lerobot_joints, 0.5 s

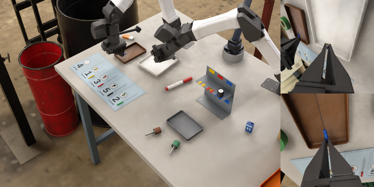R joints -19 16 108 54 89 -10, 341 -402 28, 6 0 -100, 15 99 1, 5. L joints 60 38 77 27 77 50, 273 -210 63, 10 -63 -77, 28 76 -59, 6. Camera 1280 662 1175, -49 -50 -71, -68 74 -5
{"right_j1.pos": -18.9, "right_j2.pos": 15.7, "right_j3.pos": 107.7, "right_j4.pos": 53.5, "right_j5.pos": 89.2, "right_j6.pos": -10.0, "right_grip.pos": 6, "left_j1.pos": 59.9, "left_j2.pos": 37.8, "left_j3.pos": 77.5, "left_j4.pos": 27.2, "left_j5.pos": 76.7, "left_j6.pos": 50.3, "left_grip.pos": 8}

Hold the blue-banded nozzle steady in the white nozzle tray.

{"right_j1.pos": -19.1, "right_j2.pos": 16.2, "right_j3.pos": 109.7, "right_j4.pos": 50.6, "right_j5.pos": 89.1, "right_j6.pos": -10.1, "right_grip.pos": 2, "left_j1.pos": 59.9, "left_j2.pos": 37.8, "left_j3.pos": 77.5, "left_j4.pos": 27.2, "left_j5.pos": 76.7, "left_j6.pos": 50.3, "left_grip.pos": 5}
